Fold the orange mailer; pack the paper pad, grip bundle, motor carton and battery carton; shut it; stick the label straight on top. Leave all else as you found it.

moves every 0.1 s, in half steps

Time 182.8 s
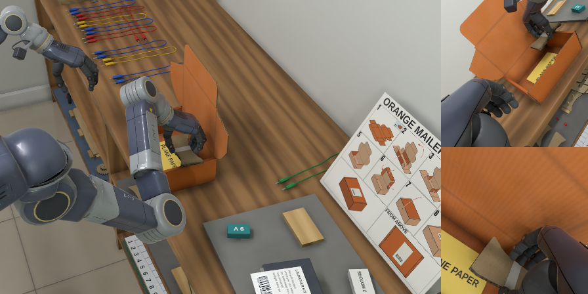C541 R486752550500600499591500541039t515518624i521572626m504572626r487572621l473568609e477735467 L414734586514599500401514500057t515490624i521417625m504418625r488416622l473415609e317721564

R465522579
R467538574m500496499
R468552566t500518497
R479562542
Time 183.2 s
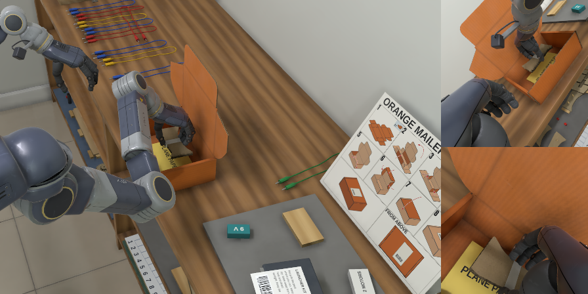C541 R479762566500600499591500541039t515518624i521572625m504572626r487572622l473568609e471731480 L414734586514599500401514500057t515490624i521417625m504418625r488416622l473415609e317721563

R493564514e488510500
R501556497
R504540495t501517497i500490498m500497499
R502524496t501513498i500492499m500498500
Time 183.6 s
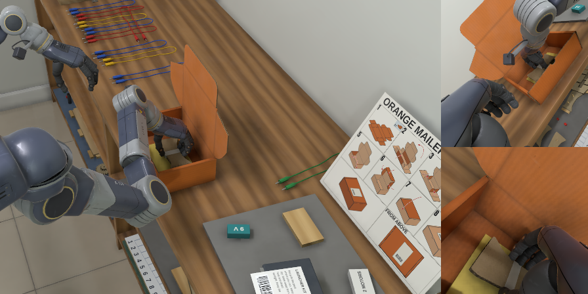C541 R479773567500600500591500540039t515518625i521572625m504572626r487572622l473568609e469734479 L414734586514599500401514500057t515490624i521417625m504418625r488416622l473415609e317721563

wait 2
Rt501515497i499491498m500497499
Rt501517497i499490498
Rt502518497i500489498m500496499
Rt502518496
L502498496
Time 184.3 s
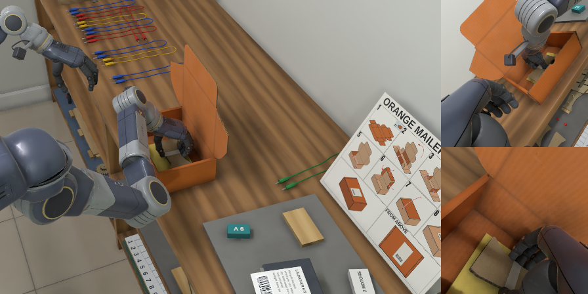C541 R479773567501600500591499541039t515518624i521572625m504572626r487572622l473568609e469734479 L414734586514599500401514500057t515490624i521417625m504418625r488416622l473415609e317721563

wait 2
Rt501516497i499490498m500497499
Rt501507499i500496499m500499500r500499500
Rt500499500i500501500m500501500r500501500
Rt500498500i500502500m500502500r500502500l500502500
Rt500497500i500503500m500503500r500503500l500504500
Rt500496500i500504500m500504500r500504500l500505500
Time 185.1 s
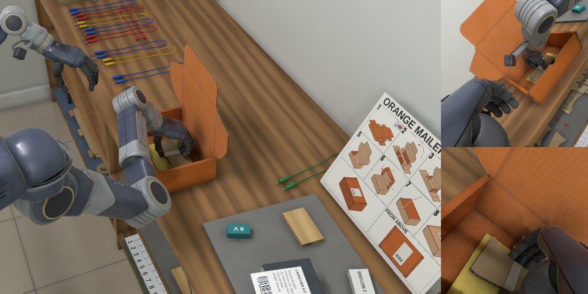C541 R479773567501600500591499541043t515516624i521574625m504574625r487575622l473571609e469734479 L414734586514599500401514500057t515490624i521417625m504418625r488416622l473415609e317721564

Rt500491500i500511500m500511500r500510500l500515500
Rt500487500i500515500m500515500r500511500l500515500
Rt500488499i500514499m500515499
Rt500494500i500510499m500511499
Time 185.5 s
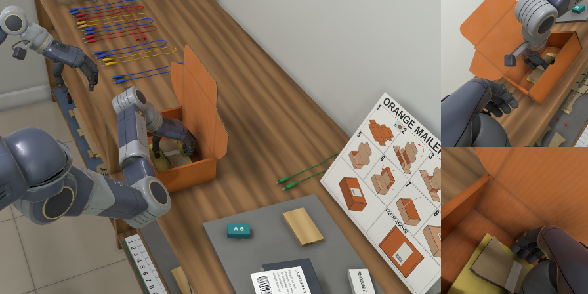C541 R479773567501600500591499541070t515504624i521589625m504589625r487586622l473586609e468734479 L414734586514599500401514500057t515490624i521417625m504418625r488416622l473415609e317721564

Rt500502500i500501500l500502500
Rt500504501i500496501m500499501
Rt500505501m500495501l500502500
Rt500505500m500494501l500501500
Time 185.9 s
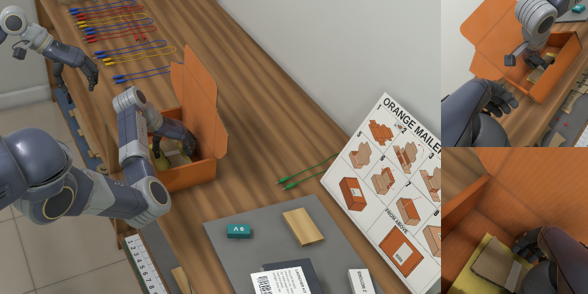C541 R479773567500600500591500541068t515505625i521587626m504589625r487586622l472589609e469734479 L414734586514599500401514500057t515490624i521417625m504418625r488416622l473415609e317721564

Rt500505500i500498500
R501482497t500502500i500501500m501500500
R501456497t500509500i500496500m500497500r500497500l500496500
R498426489t500499500i500499500m500499500r500501500l500499500
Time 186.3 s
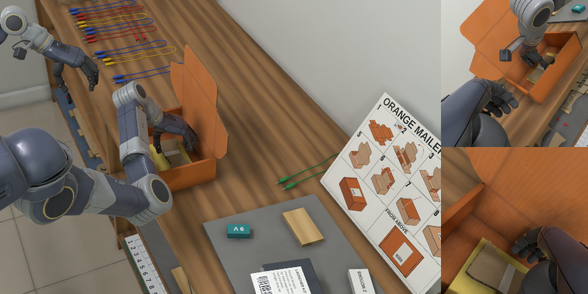C541 R479767567500600500591500541060t515511625i521585626m504587625r487585622l473586609e469733479 L414734586514599500401514500057t515490624i521417625m504418625r488416622l473415609e317721564

R496410476r500501500l500501500 L500498496
R507424452i500502500l500502500e526488485
R526456426t500498500i500501500l500501500
R541480409
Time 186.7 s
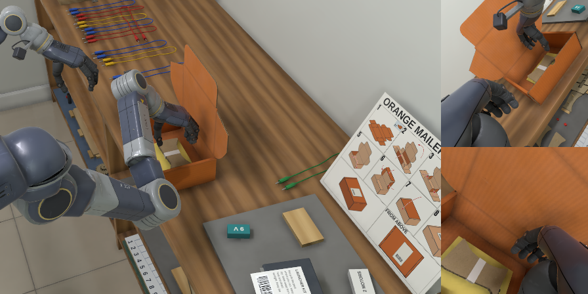C541 R482753555501600500591499541063t515508625i521586626m504586626r487587622l472588609e474732475 L414734586514599500401514500057t515490624i521417625m504418625r488416622l473415609e317721563

R547492403
R546494401
R546494401e510526420
R549494402e507522419
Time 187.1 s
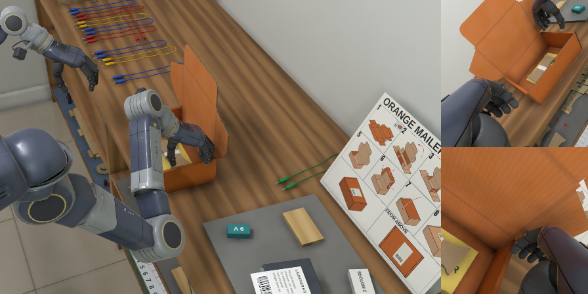C541 R492752534501600500591499541064t515507625i521586626m504586626r487587622l472589609e477739457 L414734586514599500401514500057t515490624i521417625m504418625r488416622l473415609e317721563

R553496404e497522421
R554496406e490520426
R557496408
R568496425498504501500
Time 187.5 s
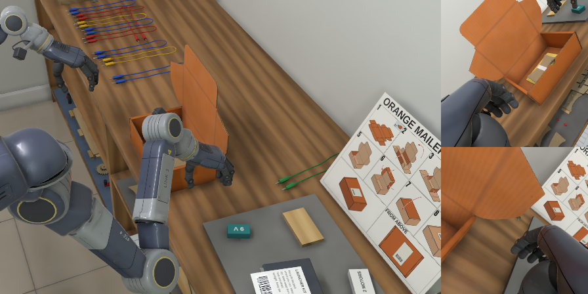C541 R505751514500600500592500540064t515507625i521586626m504586626r487587622l472589609e475744440 L414734585514599500401514500057t515490624i521417625m504418625r488416622l473415609e317721564

R580496444500508500500
R588498455499510498500e513488472
R589498457499510498500e519482478
R591494456500512500500e520482483
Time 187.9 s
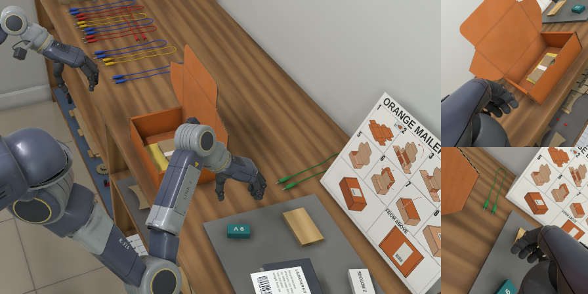C541 R524751504500600500594500534064t515507625i521586626m504586626r487587622l472589609e476743433 L415734586514599500401514500057t515490624i521417625m504418625r488416622l473415609e317721564

R588494455500512500500e519482485
R588496455500510500500e520480487
R589496457502510499500e521478489
R589496457501510497500e522476490
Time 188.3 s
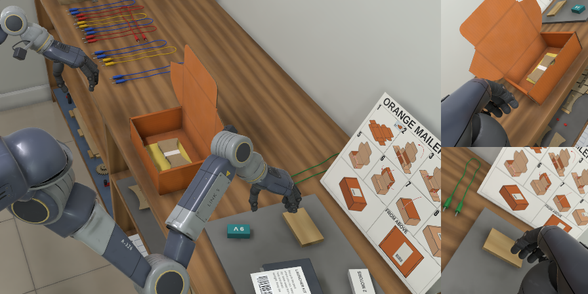C541 R544750494500600500597500526064t515507625i521586626m504586626r487587622l472589609e481738430 L415734585514599500401514500057t515490624i521417625m504418625r488416622l473415609e317721564

R588496455501510497500e525474494
R585496455500510500500e525474494
R583498451500512500500e524472496
R580502446501512497500e519474493
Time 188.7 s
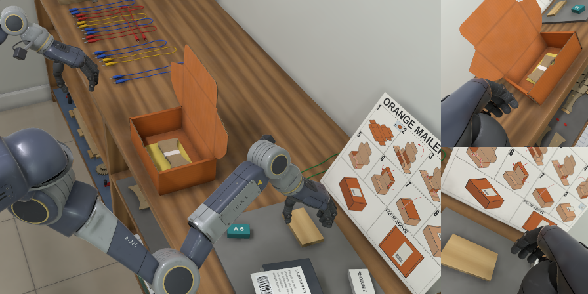C541 R563750484499600500598501518064t515507625i521586626m504586626r487587622l472589609e486732429 L415734585514599500401514500057t515490624i521417625m504418625r488416622l473415609e317721564

R577506439501510497500
R574506433501510497500
R572508435499510498500
R572508435500510500500
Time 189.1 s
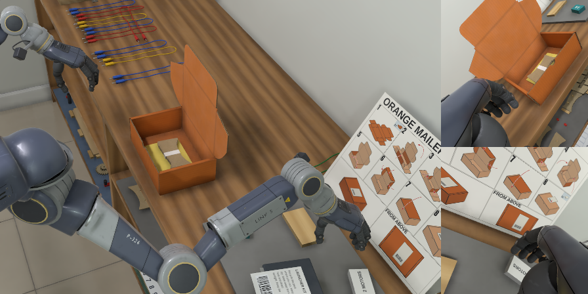C541 R579752470500600500599500511064t515507625i521586626m504586626r487587622l472589609e490727427 L415734585514599500401514500057t515490624i521417625m504418625r488416622l473415609e317721564

R571508437502510499500
R561520447501510497500
R545538459499508498500
R525534477
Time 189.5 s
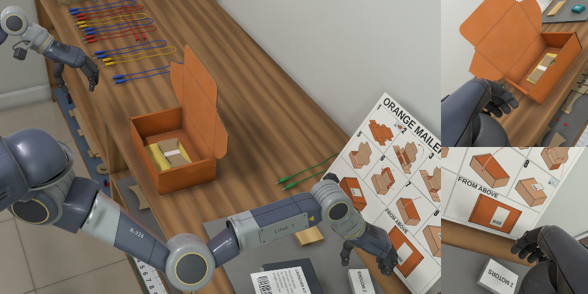C541 R592758459499600500600501504064t515507625i521586626m504586626r487587622l472589609e494721428 L415734585514599500401514500057t515490624i521417625m504418625r488416622l473415609e317721564

R506516491
R497502499
hold
hold
hold
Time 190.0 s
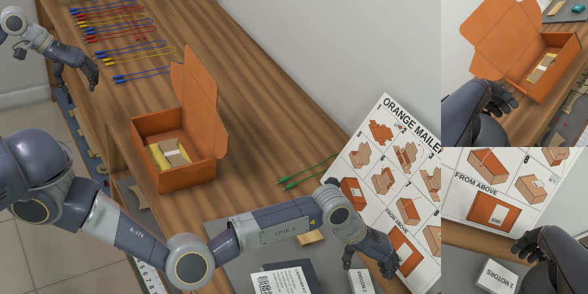C541 R592759459500600500600500504064t515507625i521586626m504586626r487587622l472589609e494721429 L415734585514599500401514500057t515490624i521417625m504418625r488416622l473415609e317721564

hold
L496500500
hold
hold
R501534497500498500500t500501500m500498500r500498500l500499500
